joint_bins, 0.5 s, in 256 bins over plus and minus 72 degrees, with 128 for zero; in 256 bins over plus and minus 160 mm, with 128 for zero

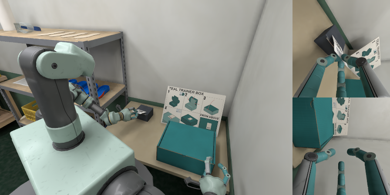R joints -13 8 15 134 65 -50 10, 461 -227 214, 94 34 -6, 20 -42 89, 36, tips 0 -26 146, 23 13 146, -23 13 146. L joints 75 62 -122 105 -14 -61 -32, 589 388 121, 94 4 -34, 33 9 94, 0, tips 0 8 147, 5 -3 145, -6 -4 146. Torso joints 495. Base. Camera -43 -304 800, 63 59 -51, 68 -74 -1

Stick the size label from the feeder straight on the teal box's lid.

128 128 128 128 128 128 128 64 128 128 128 128 128 128 128 128 128 135 118 134 153 165 96 117 0 128 128 128 128 128 128 128 128 128 129 128 128 128
